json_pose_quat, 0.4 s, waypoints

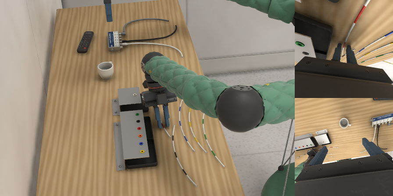R 859 -220 298, 0 0 -100, 0 -100 0, 110. L 709 108 15, -7 42 -90, -99 -16 0, 17. Camera 839 1412 1101, -5 -80 -60, -99 10 -5
{"right": {"position": [0.859, -0.220, 0.298], "rotation": [0.000, 1.000, 0.001, -0.001], "gripper": 0.110}, "left": {"position": [0.709, 0.108, 0.015], "rotation": [0.141, -0.744, 0.632, 0.167], "gripper": 0.017}}

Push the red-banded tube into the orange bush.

{"left": {"position": [0.708, 0.109, 0.013], "rotation": [0.138, -0.744, 0.632, 0.165], "gripper": 0.000}}
